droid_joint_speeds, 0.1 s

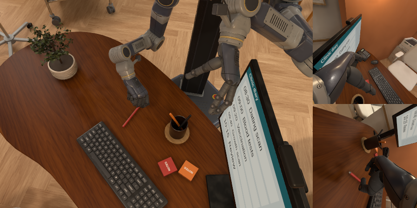R joints 95 13 -69 110 52 -88 -87, 419 -279 801, 38 -13 -92, 40 92 3, 13, tips 18 27 107, 18 66 108, 6 43 75, -10 40 66, -22 39 60. L joints 7 100 -60 85 -132 99 -61, 565 -53 1189, 38 -57 -73, -79 -61 7, 96, tips 15 12 123, 21 -106 124, 4 -106 125, -13 -107 122, -28 -104 102. Torso joints 527. Camera 923 -120 1696, -51 -7 -86, -18 98 3

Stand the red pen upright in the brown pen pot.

[-0.14, -0.04, 0.17, -0.03, -0.01, -0.06, -0.09, 0.87, 0.000, 0.000, 0.000, 0.000, 0.000, 0.000, 0.000, 0.000, 0.000, 0.000, 0.000, 0.000, 0.000, 0.000, 0.000, 0.00, 0.00, 0.00, 0.00, 0.00, 0.00, 0.00, 0.00, 0.000, 0.000, 0.000, 0.000, 0.000, 0.000, 0.000, 0.000, 0.000, 0.000, 0.000, 0.000, 0.000, 0.000, 0.000, 0.001]
